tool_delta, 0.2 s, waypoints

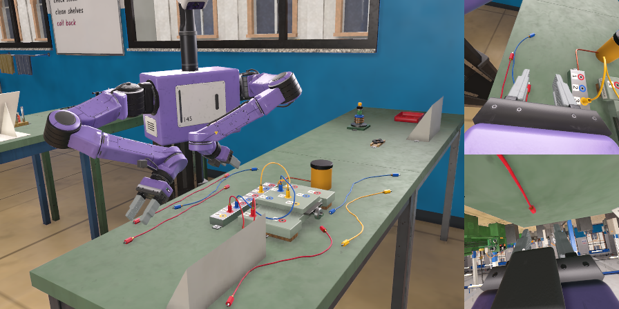R -294 532 1170, -45 61 -65, 82 0 -57, 48. L -22 495 1545, 46 60 66, 81 2 -59, 48. Base. Camera 605, -1 29 96, 100 3 0

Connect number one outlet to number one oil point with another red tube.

R498484523500486500500 L464476527502512497500 B500500500
